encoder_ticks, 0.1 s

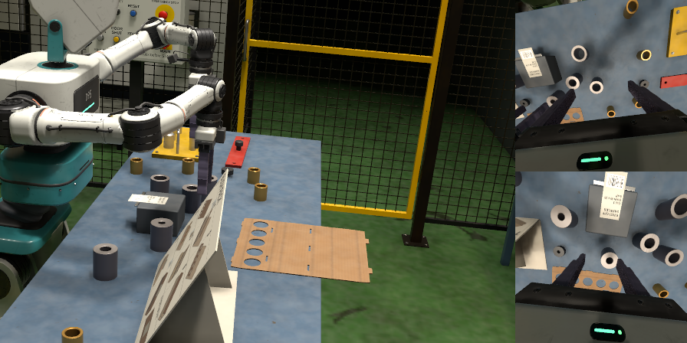R joints 95 12 -85 84 -85 97 -108, 464 -8 138, 0 0 -100, -1 100 0, 76. L joints 124 54 -105 111 113 -95 56, 400 244 215, 0 0 -100, -1 100 0, 128. Torso joints 365. Base. Camera 700 -1744 825, -5 94 -34, 99 9 8
3132,2184,1084,3003,1077,3150,820,76,3463,2661,858,3315,3335,962,2688,128,365,0,0,2048

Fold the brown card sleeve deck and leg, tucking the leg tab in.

3108,2139,1065,2942,1049,3121,801,68,3463,2661,858,3315,3335,962,2688,128,365,0,0,2048
